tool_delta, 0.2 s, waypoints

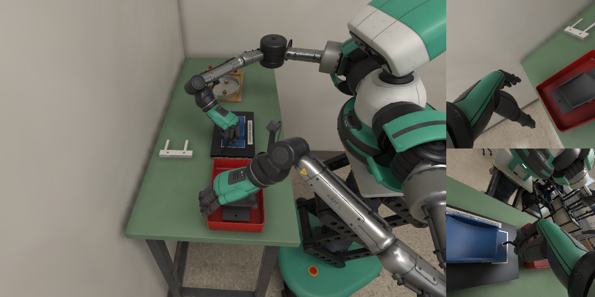R 13 622 668, 6 99 -11, 88 -10 -46, 0, tips 15 38 125, 25 52 126, 6 53 125, -10 43 56, -22 42 51. L 8 527 343, 0 100 0, 100 0 -8, 96, tips 15 10 124, 21 -102 125, 4 -104 125, -12 -104 121, -28 -102 104. Base. Camera 695, -1 71 71, 100 2 0

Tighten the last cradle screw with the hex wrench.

R502490499502497542500t503516494i497491497m499491495r500500499l500500501 L501500500500500500500t500501500i500499500m500501500r500500500l500498500 B500500500
